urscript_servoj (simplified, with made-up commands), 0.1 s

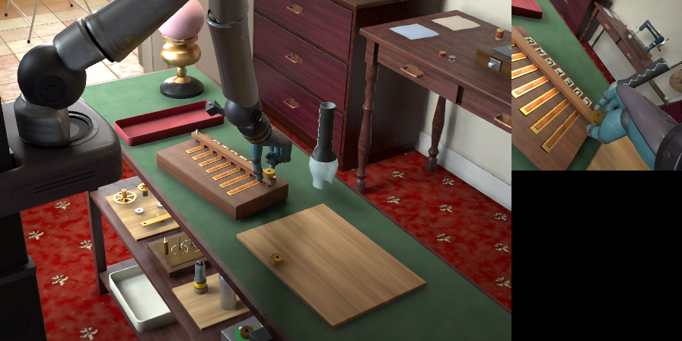R joints 21 56 16 111 -26 -19 -10, 530 11 85, 0 0 -100, 93 36 0, 17, tips 15 25 124, 15 71 126, 6 43 74, -10 40 66, -21 39 59. Torso joints 814. Base. Camera -312 -1161 940, 49 71 -51, 83 -56 2
servoj([0.3632, 0.9817, 0.2760, 1.9396, -0.4460, -0.3257, -0.1743])
rq_move(209)
set_thumb([0.015, 0.025, 0.124])
set_index([0.015, 0.071, 0.126])
set_middle([0.006, 0.043, 0.074])
set_ring([-0.010, 0.040, 0.066])
set_little([-0.021, 0.039, 0.059])
set_torso([0.814])
set_base([0.000, 0.000, 0.0000])

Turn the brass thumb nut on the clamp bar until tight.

servoj([0.4049, 1.0077, 0.3104, 1.8664, -0.4901, -0.2612, -0.1620])
rq_move(211)
set_thumb([0.015, 0.024, 0.124])
set_index([0.015, 0.068, 0.125])
set_base([0.000, 0.000, -0.0004])
